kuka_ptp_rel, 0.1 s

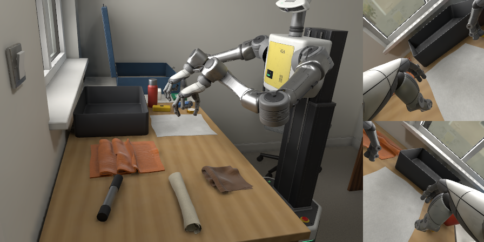R joints 54 47 -58 126 36 -93 78, 606 -120 108, 0 0 -100, 100 3 0, 57, tips 13 14 135, 26 88 135, 7 88 136, -11 43 71. L joints 57 46 -60 125 36 -91 77, 612 104 107, 0 0 -100, -100 7 0, 59, tips 12 -13 134, 26 -88 135, 7 -88 135, -11 -43 72. Torso joints 642. Base. Camera 963 1309 551, -25 -90 -36, -97 24 5

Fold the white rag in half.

R: PTP_REL {A1 -0.84, A2 0.14, A3 -0.27, A4 -0.04, A5 -0.92, A6 0.14, A7 0.49}
R: GRIP(58.1)
R: SET_thumb({thumb_x 0.1, thumb_y -1.4, thumb_z 0.0})
L: PTP_REL {A1 -0.54, A2 -0.65, A3 -0.54, A4 -0.27, A5 -1.38, A6 -0.31, A7 0.87}
L: GRIP(58.6)
